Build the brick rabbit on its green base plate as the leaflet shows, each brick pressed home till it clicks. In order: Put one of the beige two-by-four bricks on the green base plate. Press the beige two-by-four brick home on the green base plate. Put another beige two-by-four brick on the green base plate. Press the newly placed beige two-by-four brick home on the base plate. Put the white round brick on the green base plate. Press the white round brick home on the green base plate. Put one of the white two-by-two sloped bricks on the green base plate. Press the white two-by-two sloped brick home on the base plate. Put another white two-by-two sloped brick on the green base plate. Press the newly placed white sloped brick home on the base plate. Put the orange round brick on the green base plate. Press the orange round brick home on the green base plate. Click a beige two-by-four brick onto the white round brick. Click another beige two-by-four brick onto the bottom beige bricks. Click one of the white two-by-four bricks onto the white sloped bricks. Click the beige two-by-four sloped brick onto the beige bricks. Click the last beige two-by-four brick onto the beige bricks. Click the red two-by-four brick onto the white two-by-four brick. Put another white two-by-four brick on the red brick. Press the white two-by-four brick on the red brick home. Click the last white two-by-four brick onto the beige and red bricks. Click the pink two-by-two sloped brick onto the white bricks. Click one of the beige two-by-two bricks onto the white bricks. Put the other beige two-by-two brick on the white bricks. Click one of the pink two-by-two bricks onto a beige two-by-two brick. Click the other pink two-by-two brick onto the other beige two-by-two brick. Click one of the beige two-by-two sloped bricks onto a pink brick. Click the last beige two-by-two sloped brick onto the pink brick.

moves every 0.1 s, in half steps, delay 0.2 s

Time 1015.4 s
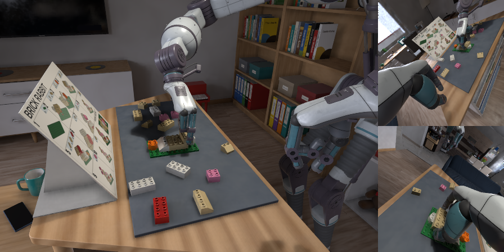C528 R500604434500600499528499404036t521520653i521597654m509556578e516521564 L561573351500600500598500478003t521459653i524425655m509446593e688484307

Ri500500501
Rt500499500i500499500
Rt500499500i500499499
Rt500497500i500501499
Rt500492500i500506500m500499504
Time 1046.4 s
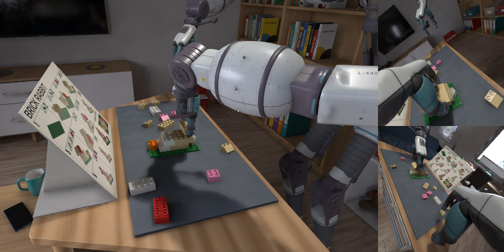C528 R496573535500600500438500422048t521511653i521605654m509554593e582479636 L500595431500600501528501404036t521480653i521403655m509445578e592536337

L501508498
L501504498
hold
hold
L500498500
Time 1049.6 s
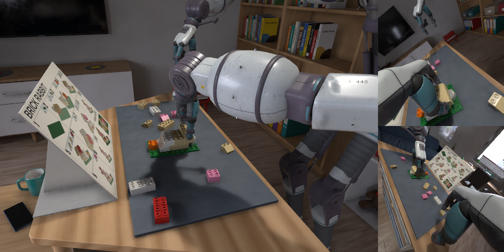C528 R497573535500600500438500422048t521511653i521605654m509554593e582479636 L500599433499600502528502404036t521480653i521403654m509445578e593538339

L498526499
L499524497
L503524499e503502499
L504518500
L503506499
L501500498t501484498i502516498
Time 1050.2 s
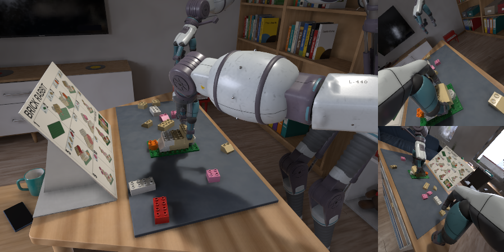C528 R497573535500600500438500422048t521511653i521605654m509554593e582479636 L500599433499600502528502404036t521480653i521403654m509445578e592537339

L501500498t501500500i500501500
Lt500501500i500499500
hold
Lt500501500
Li501500500
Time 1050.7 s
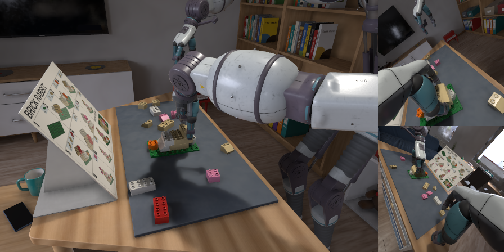C528 R496573535500600500438500422048t521511653i521605654m509554593e582479636 L500599433499600502528502404039t521482653i521401654m509445578e593537338

Lt500505500i500497500m500500501
Lt500507500i500493500m500501507
L500500500m500502509
Lt500503500i500498500m500502509
Lm500500507
Lm500499505
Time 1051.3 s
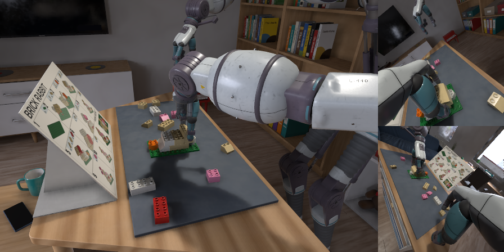C528 R496573535500600500438500422048t521511653i521605654m509554593e582479636 L500599433500600502528502404048t521488653i521394655m509446584e593537338

hold
Lm500499502
Lm500500501
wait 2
R496506486t500499500i500501500 L500486500
R494512469500498500500 L501468498500498500500
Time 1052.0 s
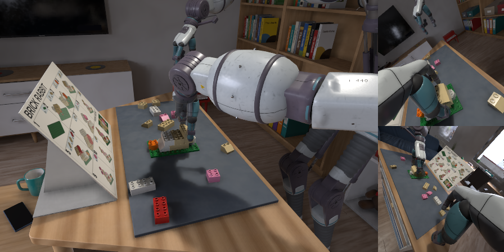C528 R496573535500600500438500422048t521511653i521605654m509554593e582479636 L500599433499600502528502404049t521489653i521395655m509446593e593537338

R489520450 L508456486500494500500
R485526437499496502500 L522458469498488499500
R483530420499496502500 L542466445498480499500
R480534409500496500500 L554474427500474500500e582472436
R479538402500496500500 L564482414500470500500e598470431
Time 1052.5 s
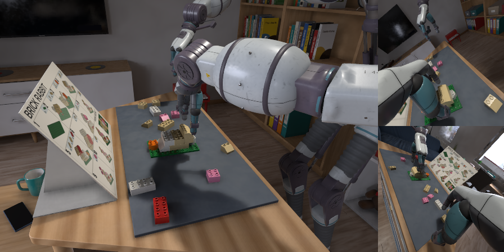C528 R494577524500600499439499421049t521510653i521605654m509554593e574483633 L503590429499600501533501406049t521489653i521395655m509446593e595534335

R477538398499494502500e412544444 L565482412500468500500e605468435
R478540399499494502500e415542439 L566482413501468498500
R477538398 L566480413501468498500
R478540399499496502500 L566482413501468498500
R479538397499494502500 L566482413501468498500
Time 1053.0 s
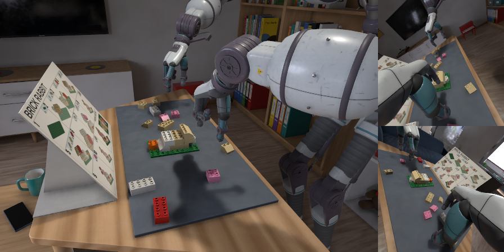C528 R488587499500600499443500418049t521510653i521606654m509554593e552494620 L519585408499600501557501418049t521489653i521395655m509446593e619527318

R479538402499494502500 L565482412500468500500
R479536406499496502500e441540426 L565482412498468499500
R483534420499496502500 L566482413498468499500
R487532433 L565480412501466498500
R490530453499498502500 L566482413501466498500
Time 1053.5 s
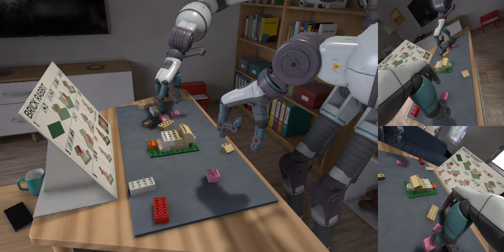C528 R482597472500600499447499415049t521510653i521606654m509554593e532508598 L537580383499600500580501440049t521489653i521395655m509446593e653512307

R492524468499498502500 L565482415500468500500
R497514485 L564482417498470499500
R498506495 L561484419498470499500
L553484429500474500500
L545488440501478498500
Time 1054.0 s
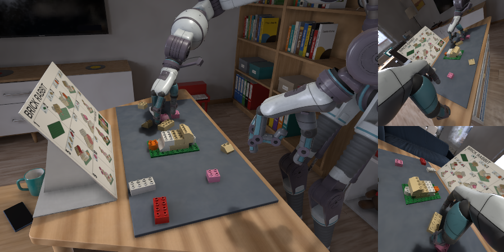C528 R480602465499600499448499415049t521510653i521606654m509554593e528512591 L553575362499600500594501465049t521489653i521395655m509446593e678494305

L532492454501484498500
L523494467498488499500
L512496482
hold
hold
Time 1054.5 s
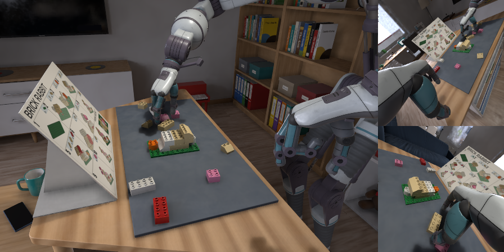C528 R480602465499600499448498415049t521510653i521606654m509554593e528512591 L561573351500600500597500478049t521489653i521395655m509446593e688484307

hold
R503512499
R504526500
R506536501
R502534501
R500526500
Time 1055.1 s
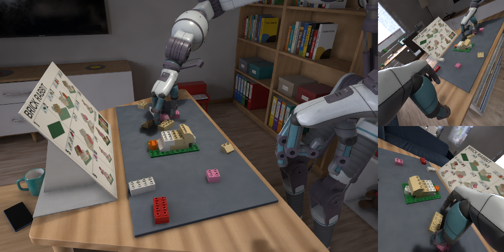C528 R481605465499600499448499415049t521510653i521606654m509554593e528514591 L561573351500600499597500478049t521489653i521395655m509446593e688483307

R500518500
hold
hold
R500500500
Rt500504500i500496500
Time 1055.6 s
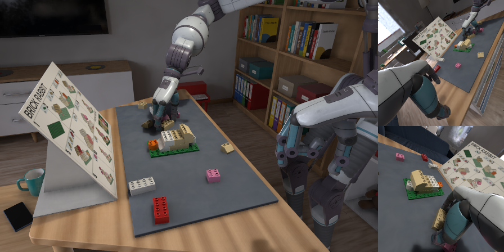C528 R481610465499600499448498415049t521510653i521606654m509554593e529516590 L561573351500600499597500478049t521489653i521395655m509446593e688483307

Rt500506500i500494500
hold
Rt500505500i500495500
Rt500504500i500495500
Rt500504500i500495500
Rt500505500i501495500m500500499
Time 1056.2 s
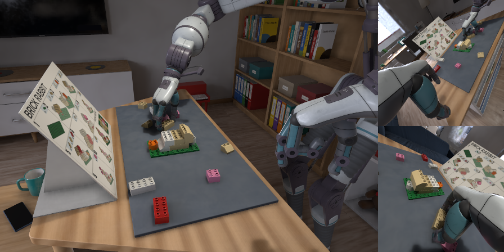C528 R481610465499600499448498415041t521516653i521599654m509554593e529516590 L561573351500600499597500478049t521489653i521395655m509446593e688483307

Rt501516498i502484498m500500497
Rt502528495i504473495m500499496
Rt502530494i504471494m500500496
Rt502532493i504468493m500500496
Rt502531494m500500496
Ri505468493m500500496
Rm500500496
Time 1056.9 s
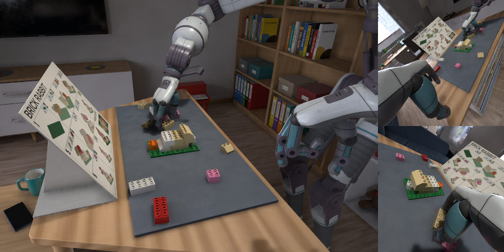C528 R481610465499600499448498415036t521519653i521597654m509554588e529516590 L561573351500600499597500478049t521489653i521395655m509446593e688483307

hold
R500498500m500500496
R501484498
R503468490500494500500e489478499
R508456473500480500500t504531493m500501498
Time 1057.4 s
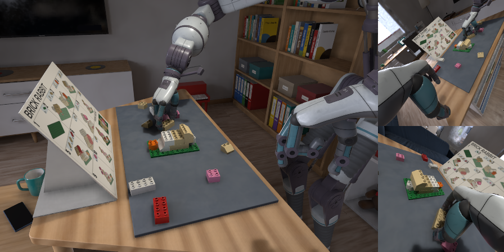C528 R481610465499600499448498415036t521519653i522596654m509554582e529516590 L561573351500600499597500478049t521489653i521395655m509446593e688483307

R515454453500466500500
R524448433500454500500
R529444420501446498500
R530444414501440498500
R531448412501438498500
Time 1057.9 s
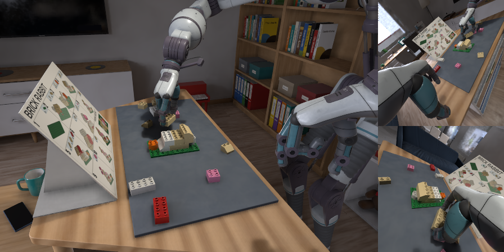C528 R484600457499600498467498406036t522519653i522596654m509555579e523510586 L561573351500600499597500478049t521489653i521395655m509446593e688484307

R530466416501442498500
R527486426499448497500e469510421
R521506445499460497500
R513514464498474499500
R507512483500488500500
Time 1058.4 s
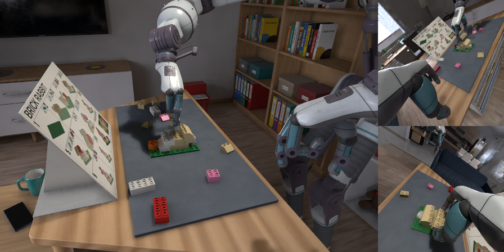C528 R491590436500600499516499401036t522519653i522596654m509555579e513508567 L561573351500600499597500478049t521489653i521395655m509446593e688484307

R501504494500496500500
hold
hold
hold
R496502503
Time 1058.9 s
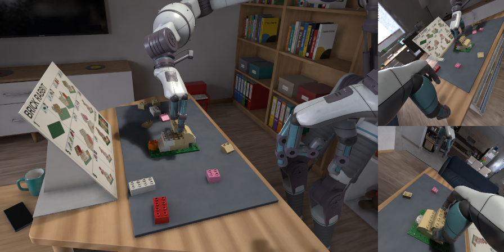C528 R493592431500600499528499404036t522519653i522596654m509555579e511510561 L561573351500600499597500478049t521489653i521395655m509446593e688483307

R495506504
R495514504
R499522502
R500524500
R500522500
R501514498
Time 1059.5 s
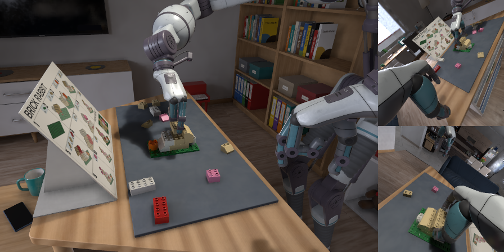C528 R492594432500600499528499404036t522519653i522596654m509555579e511512561 L561573351500600499597500478049t521489653i521395655m509446593e688483307

R504508497
R505504498
hold
R502502505
R501502507
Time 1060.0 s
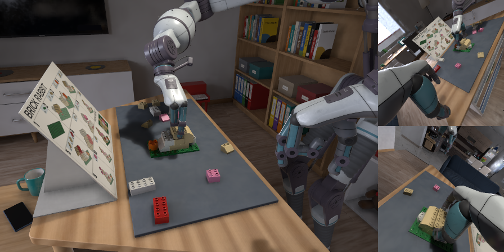C528 R493598432500600499528499404036t522519653i522596654m509555579e512513560 L561573351500600499597500478049t521489653i521395655m509446593e688483307

R503502504
R502502497
R501502498e497494498
R500502504
R500502504
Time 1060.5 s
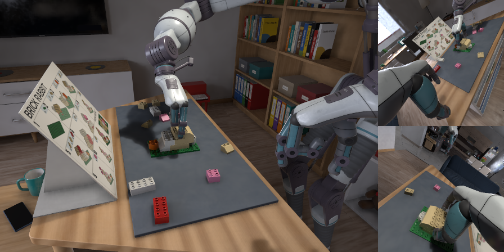C528 R493598432500600499528499404036t522519653i522596654m509555579e512514561 L561573351500600499597500478049t521489653i521395655m509446593e688483307

R500502500
R499508497
R499512497
R500516500
R500522500
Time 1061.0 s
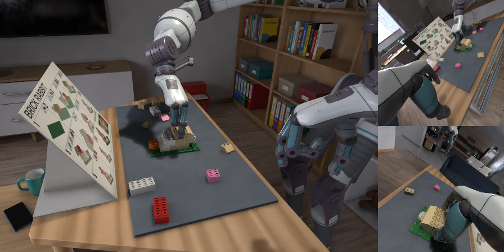C528 R493598432500600499528499404036t522519653i522596654m509555579e512513560 L561572351500600499597500478049t521489653i521395655m509446593e688483307

L498502499
hold
hold
hold
R500526500
R500530500
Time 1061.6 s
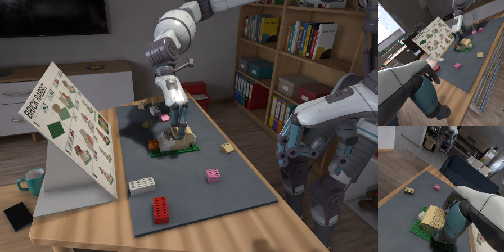C528 R493599432500600499528499404037t522518653i522595654m509555579e512513560 L561573351500600499597500478049t521489653i521395655m509446593e688484307

R498528499
R497524501
R499524502
R503522502
R502512501
R500500500t501525496i503477496m500501500
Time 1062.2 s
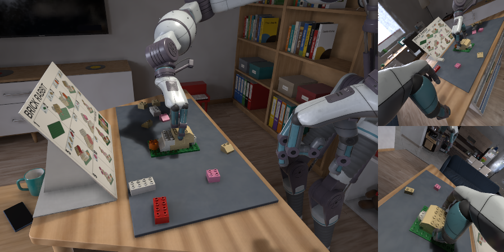C528 R493599432500600499528499404037t522518653i522595654m509555579e512514560 L562573351500600499597500478049t521489653i521395655m509446593e688484307

R500500500t501508499i501492499m500501500
R500500500t501500500i501500500m500499500
Rt500499500m500499500
Ri501500500
Rt500499500i499500500
